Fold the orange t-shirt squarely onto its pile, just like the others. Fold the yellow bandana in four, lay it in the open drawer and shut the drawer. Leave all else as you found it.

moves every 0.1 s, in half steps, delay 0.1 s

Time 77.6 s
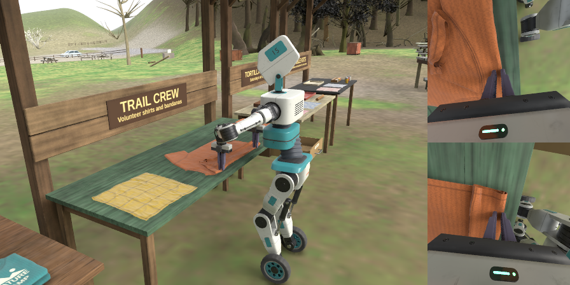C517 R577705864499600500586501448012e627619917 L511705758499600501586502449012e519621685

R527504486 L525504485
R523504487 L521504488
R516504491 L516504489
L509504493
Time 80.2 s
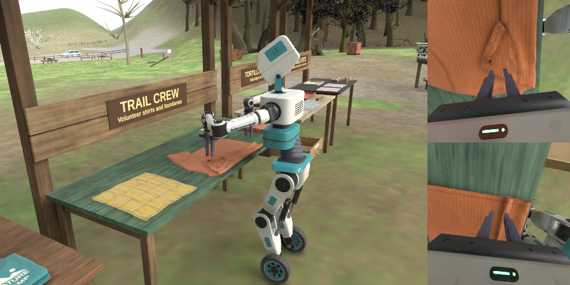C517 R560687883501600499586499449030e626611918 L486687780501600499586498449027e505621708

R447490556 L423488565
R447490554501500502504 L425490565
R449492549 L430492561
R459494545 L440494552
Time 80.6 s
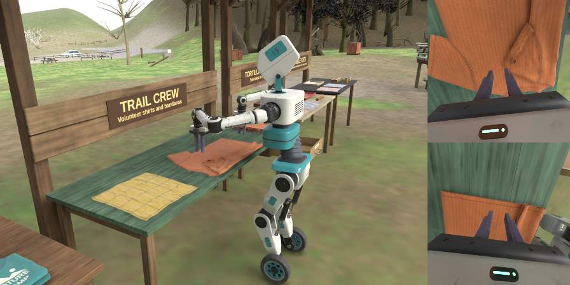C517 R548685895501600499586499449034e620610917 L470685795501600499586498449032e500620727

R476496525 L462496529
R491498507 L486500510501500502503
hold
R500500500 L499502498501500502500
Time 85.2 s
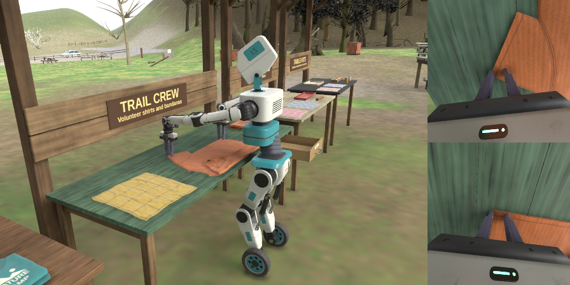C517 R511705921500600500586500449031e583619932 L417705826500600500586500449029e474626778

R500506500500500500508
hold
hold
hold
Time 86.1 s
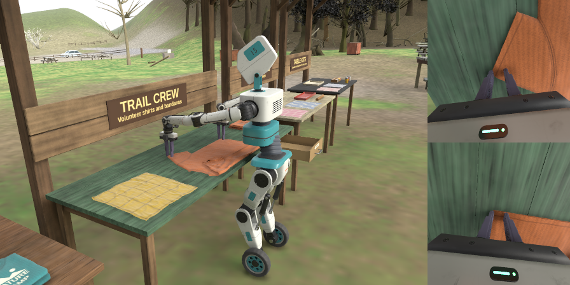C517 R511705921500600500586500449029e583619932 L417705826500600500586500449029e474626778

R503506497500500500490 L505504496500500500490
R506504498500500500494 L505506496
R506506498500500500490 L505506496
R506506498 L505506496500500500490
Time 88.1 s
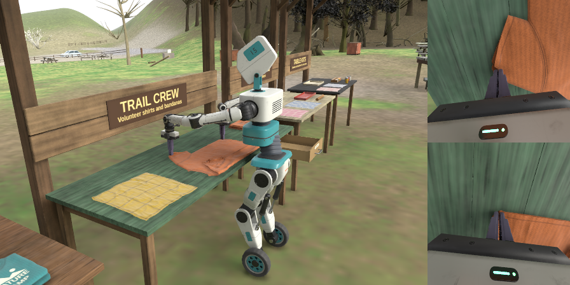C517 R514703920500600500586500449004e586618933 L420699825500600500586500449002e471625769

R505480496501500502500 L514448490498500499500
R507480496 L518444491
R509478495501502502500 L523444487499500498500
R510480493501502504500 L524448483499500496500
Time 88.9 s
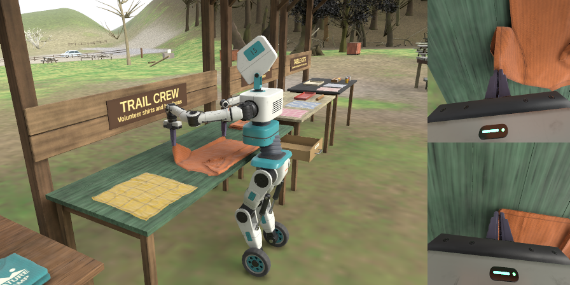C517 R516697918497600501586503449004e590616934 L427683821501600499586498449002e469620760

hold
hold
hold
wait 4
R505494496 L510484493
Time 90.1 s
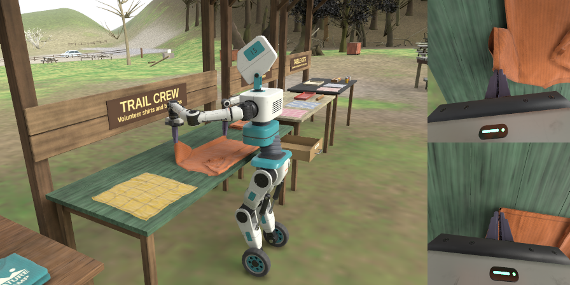C517 R519694916496600503586505449004e593615935 L433675817502600499586497449002e468617753

R516484489503500503500 L541462476
R520486488501500504500 L546466472497500497500
R521488488502500506500 L550472471496500495500
R521490488504500505500 L555476468e502488464
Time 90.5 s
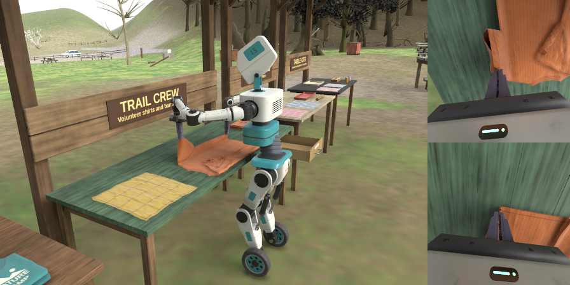C517 R523691914492600505586509449004e599614936 L443668812504600497586495449002e468615745

R521490486503500503500 L559480465496500495500e505478457
R525492485503500503500 L564482461496500495500e507480457
R525494487504500505500 L566484461498500494500e510484454
R525496485 L568490460498500492500e511480451
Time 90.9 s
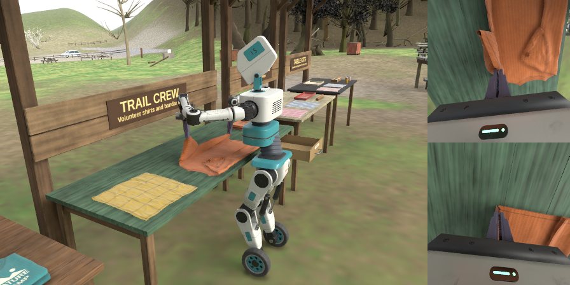C517 R529689911488599508585514450004e604613936 L456663803507600496586492449002e470611734

R525500485501500504500 L570500460496500493500e513488457
R527504484503500503500 L570512460496500493500e515504456
R527506484503500503500 L572520459496500493500e516510454
R529510484501500504500 L571530457e518510460
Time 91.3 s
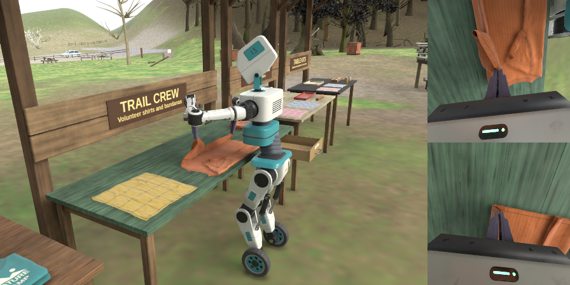C517 R534690907485598509585517450004e610613936 L472665794511599494585488449002e474610725

R527512484501500504500 L567538458496500493500
R523514487503500503500 L561540464
R521514488 L553540468498500494500
R520514488 L548540472
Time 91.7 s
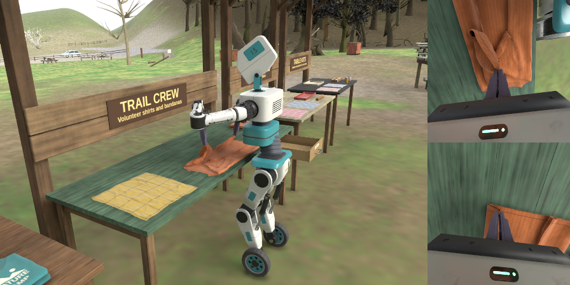C517 R540693904483598511585520450004e614614935 L486674786514599492585484449002e478614716

R518514489 L543542475
R514516492500500500500 L536544480
R512516492 L532546481
R512516492 L529546484
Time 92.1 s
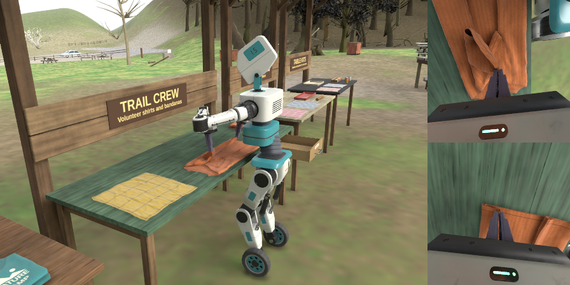C517 R543696902483598511585520451004e616615935 L494684781515599492585483449002e481617711

R510516493 L523544485
R509516495 L520542488
R507514496 L514538492
R506508498 L509522495
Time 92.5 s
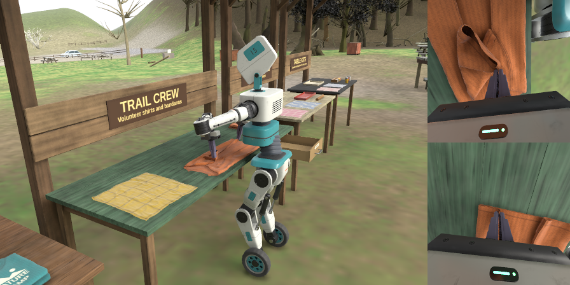C517 R545699901483598511584520450004e617616935 L499693778515599492585483449002e483620709

R502502499 L503506497
hold
hold
hold
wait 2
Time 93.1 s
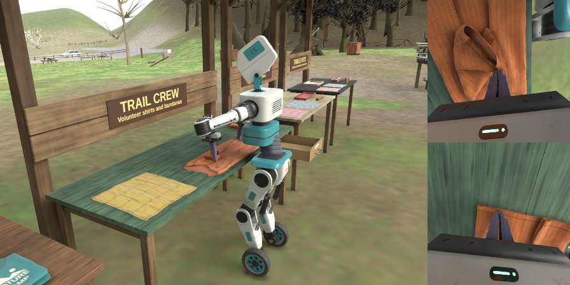C517 R545700901483598511585520450004e617616935 L499694778515599492585483449002e483620709

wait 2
R501502498 L504502499498500499500
R503502497 L509504495497500497500
R505502496498500499500 L512504490496498495500
R508502498497500497500 L514504490496498495500
R508504498497500497500 L514504490496500495500
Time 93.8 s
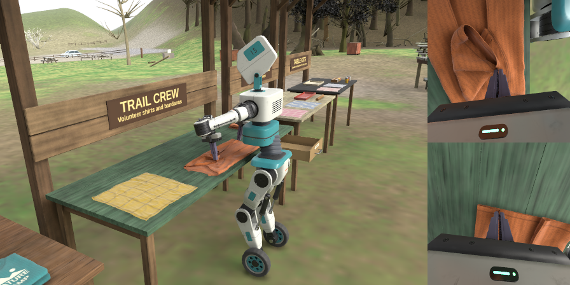C517 R546700900484598510585519450004e618616935 L501695776518598490584480451002e483620709

R507504496497502497500 L516504489496502495500
R507504496499502496500 L516504489496500495500
R507502496499500496500 L516504491496500495500
R509504495497500497500 L514506492496500495500
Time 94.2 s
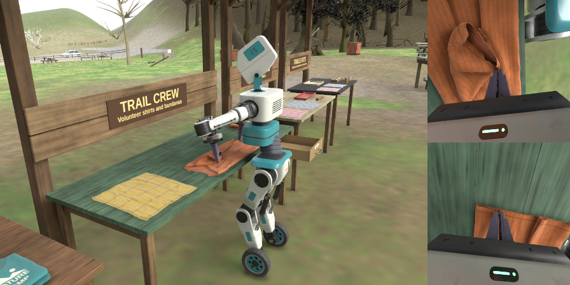C517 R548701899486599508585516449004e617617935 L504696774521597487583475451002e483621709

R507504496497500497500 L514504492496500495500
R507502496 L512504492496500495500
R505502496499500498500 L510504493
R504502499499500498500 L505502496499500498500
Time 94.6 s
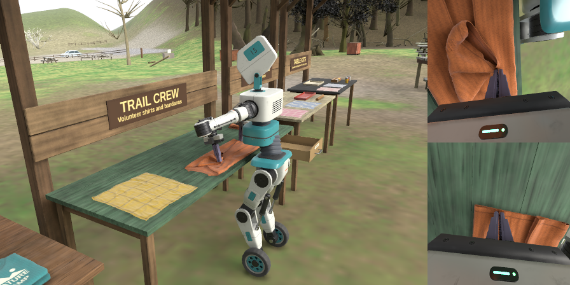C517 R549701898488599507585514449004e618617935 L507697773525596485582471451002e484622709

hold
R500500500
hold
hold
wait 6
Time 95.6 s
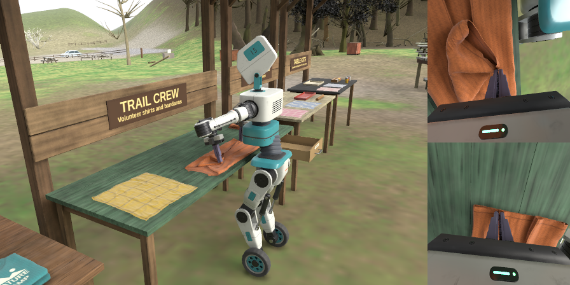C517 R550702898489599507585513449004e618617935 L508697772525596485582470451002e484622708

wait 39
L495478504501500502500
L488456508
L482446511503500503500
L479444514503500503500
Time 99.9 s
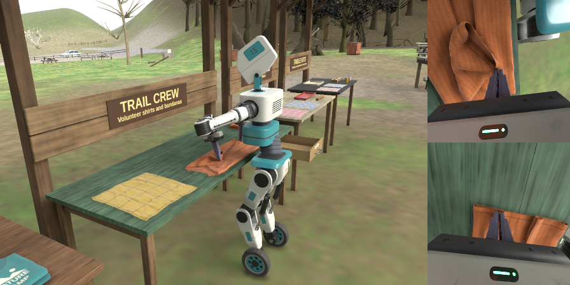C517 R550702898489599507585513449004e618617935 L505689774524596486583473451002e483619708

L473440516501500504500
L470438519501500504500
L466438520504500505500
L463438523504500505500
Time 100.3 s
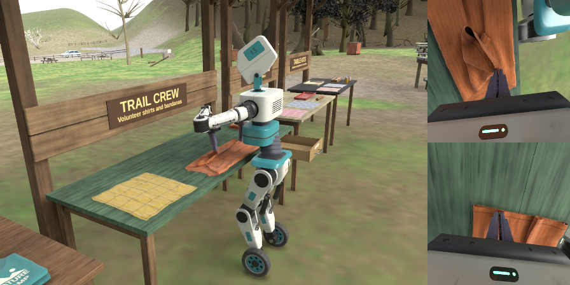C517 R550702898489599507585513449004e618617935 L499675778520597488584477450002e481615711

L459438526504500505500
L454440528
L448438531501500504500e480476531
L445438534504500505500e480470533
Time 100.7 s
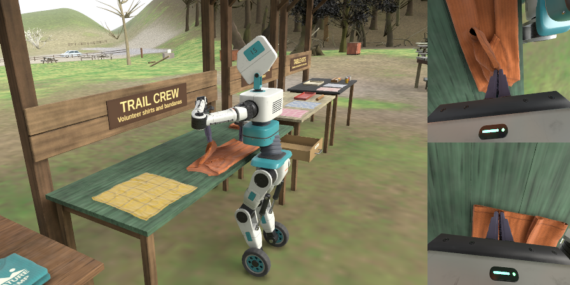C517 R550702898489599507585513449004e617616935 L488661784517598490584480450002e477611717

L441444535504500505500e484464533
L441454533502500506500e486458533
L443468535502500506500e490458530
L445482534504500505500e492470525
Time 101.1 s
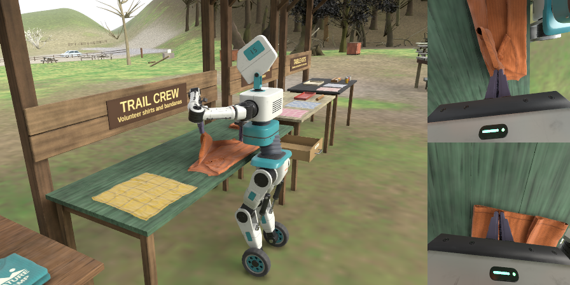C517 R550702898489599507585513449004e617617935 L476651792513599492585484450002e474602724

L450496529504500507500e495476520
L453508526505500509500e497488511
L457514525505500509500
L464518520504500507500
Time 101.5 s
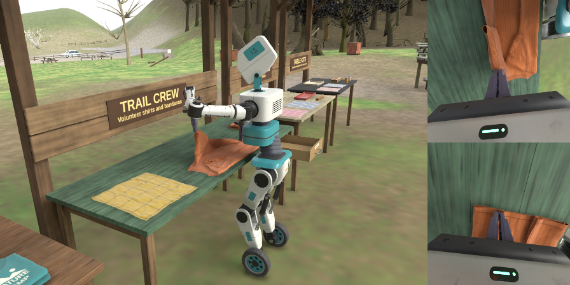C517 R550702898489599507585513449004e618617935 L465652798508600495586490449002e473599729

L480512512504500505500
hold
R500500500
hold
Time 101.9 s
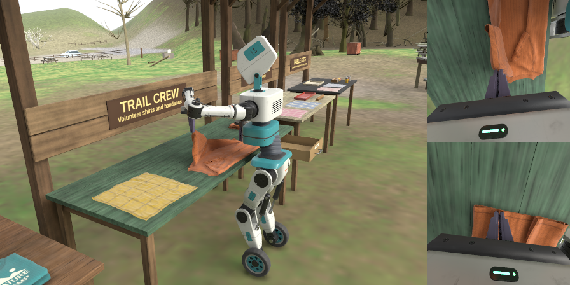C517 R550702898489599507585513449004e618617935 L463653799506600496586493449002e472600729

hold
hold
hold
L497500503
L484502511501500502500
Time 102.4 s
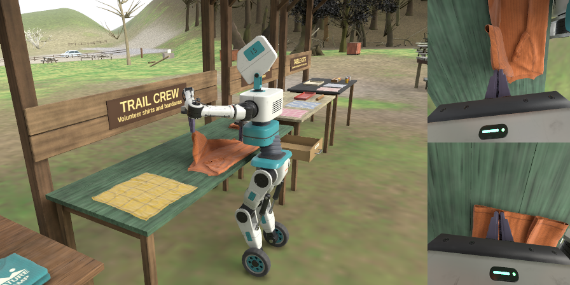C517 R550702898489599507585513449004e617617935 L463653799506600497586493449002e472600729

L470506519
L461510523501500504500
L456512527503500503500
L454514528503500503500
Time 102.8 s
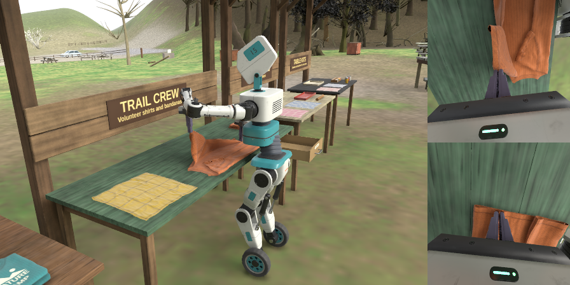C517 R550702898489599507585513449004e617617935 L456655804504600497586495449002e471601734

L452518528504500505500
L450522529502500508500
L450526529502500506500e494504531
L452530530504500505500e494506531
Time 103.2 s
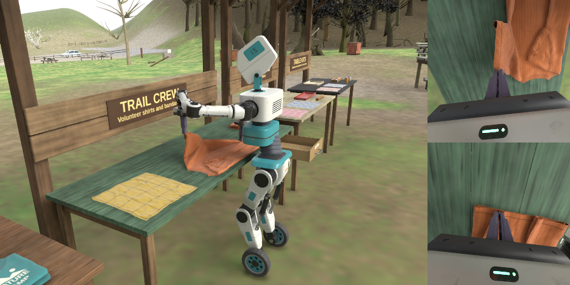C517 R550702898489599507585513449004e617617935 L445659810501600499586498449002e469602742

L452534528504500505500e495512528
L454540528504500505500e495516533
L454544528e496518537
L457550525502500506500e498520530
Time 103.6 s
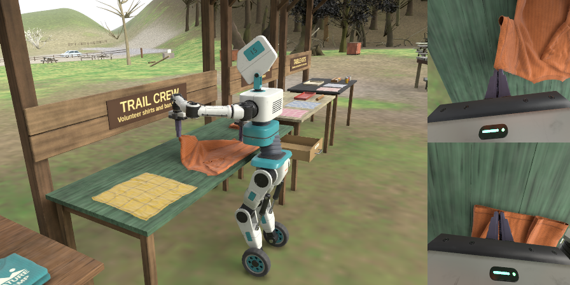C517 R550702898489599506585513449004e617617935 L434667816499600501586501449002e468605749

L458554522502500506500e498520532
L464554520504500505500
L470552519
L473552516
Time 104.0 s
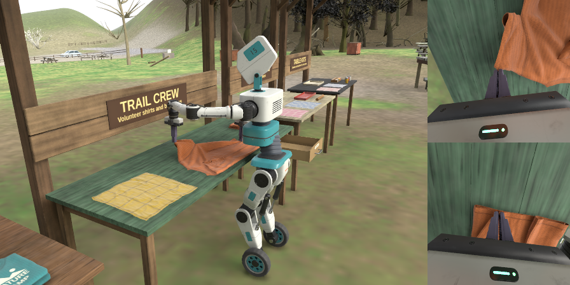C517 R550702898489599506585513449004e617617935 L426680821496600502586504449002e468611756

L477550513
L482548509
L487542506
L491524505
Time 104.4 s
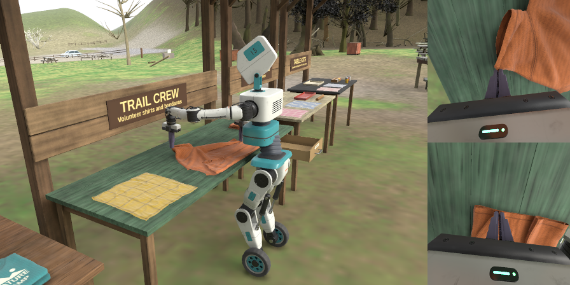C517 R549702898489599506585513449004e618617935 L422691824496600503586505449002e468616762

L496508501
hold
hold
hold
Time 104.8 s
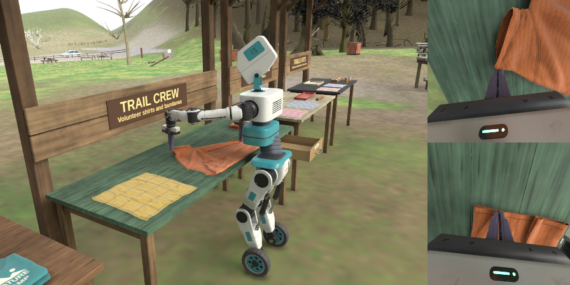C517 R550702898489599506585513449004e618617935 L421693824496600503586505449002e469617762

hold
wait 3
R490482507499500498500e495488504 L499502502
R479466514e487480504 L499504502
R471460516499500496500e483486505 L499506502
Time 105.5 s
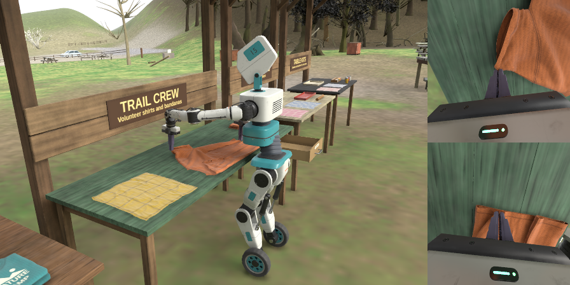C517 R547698900489599506585512449004e616615935 L421693825496600503586505449002e469617763

R470458519496500495500e480490503 L498506501
R467462522e476486503 L499506502
R461468523499500496500 L499506502498500499500
R457478525498500494500 L497506505
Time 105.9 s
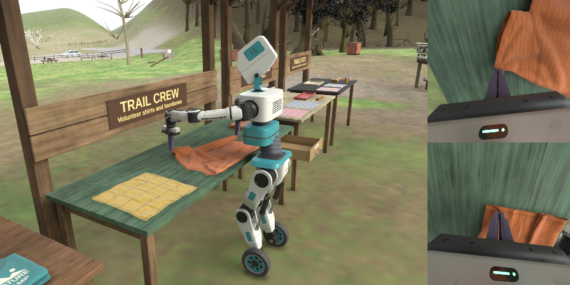C517 R540689904493600504586508449004e611612936 L421694825496600502586504449002e469617765

R454488528496500495500 L497508505
R448500531497500497500 L497508505
R443508535499500496500 L497508505499500498500
R443514535499500496500 L498508507
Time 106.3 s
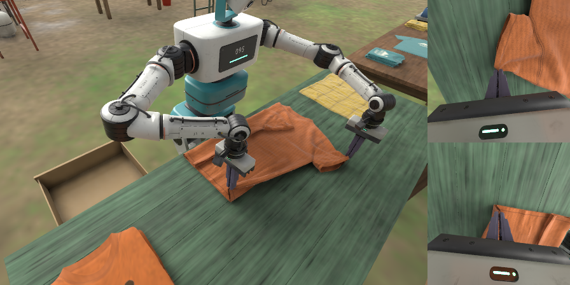C546 R527672358502600497433504574004e451595356 L655679408502600498433503574002e625601478

R543518453504500502500 L500508493
R536520460504500502500 L503506493500500500500
R529522467502500503500 L503508493
R521526474 L501512494501500502500
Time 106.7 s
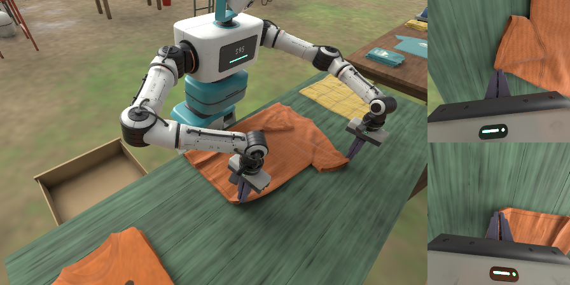C546 R535676349500600501433499574004e461597354 L655681406502600498433503574002e623602475

R516528480 L502514496
R512530482 L501516494503500501500
R510532486e514508500 L502516496
R506532491e510508501 L501516494
